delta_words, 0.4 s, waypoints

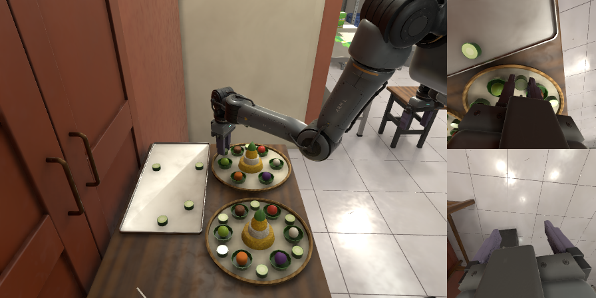R 817 611 1112, 0 100 0, 97 0 24, 94. L 1 616 930, 0 100 0, 51 0 86, 29. Base. Camera 1462, 0 55 83, 100 0 0

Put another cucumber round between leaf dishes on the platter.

R right 0 L down 15 near 1 tipaway 0 open 15 B500500500
